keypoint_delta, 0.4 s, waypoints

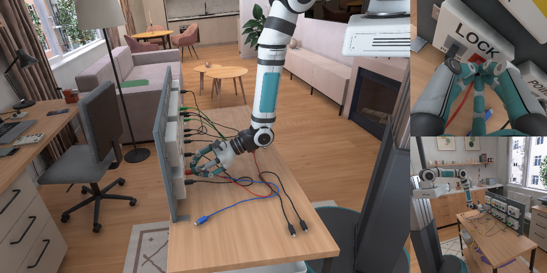R -80 508 701, -91 42 -7, 5 27 96, 9, tips 0 -13 146, 11 -3 145, 7 10 145, -7 11 145, -13 -5 146. Base. Camera 1410, -4 48 87, 100 9 0

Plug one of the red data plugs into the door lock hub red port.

R488498498500502510499497492t500501499i499501499m499498499r501497499l503502499 B500500500
